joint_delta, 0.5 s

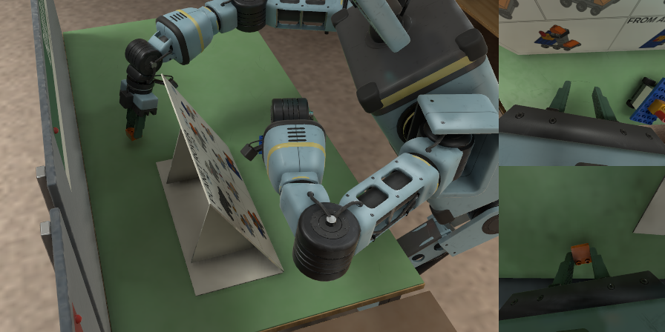R joints 126 16 -103 52 -82 66 3, 721 -131 43, 23 14 -96, -55 83 -1, 30. L joints 125 45 -87 136 -86 91 -89, 357 157 92, -1 -1 -100, -1 -100 1, 41. Torso joints 307. Base. Camera 496 1019 981, -5 -73 -69, -100 6 1

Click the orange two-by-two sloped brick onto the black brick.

R578660498835494515529470 L498501499500498499499500 T501 B500500500
